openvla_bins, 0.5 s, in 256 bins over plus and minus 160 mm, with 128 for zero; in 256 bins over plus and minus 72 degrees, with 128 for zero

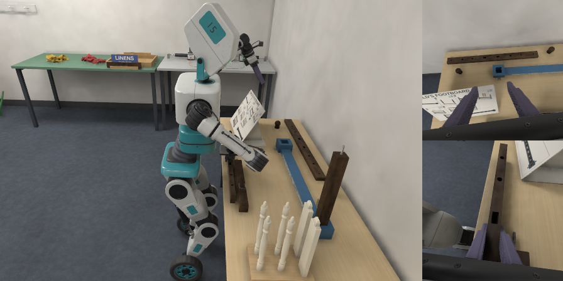R 112 118 1707, -2 43 90, 100 3 1, 26. L 299 -367 1661, 48 75 46, 8 49 -87, 70. Base. Camera 958, 3 -87 -49

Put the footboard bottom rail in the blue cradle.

128 115 121 128 128 128 0 128 128 128 128 128 128 139 128 128 128
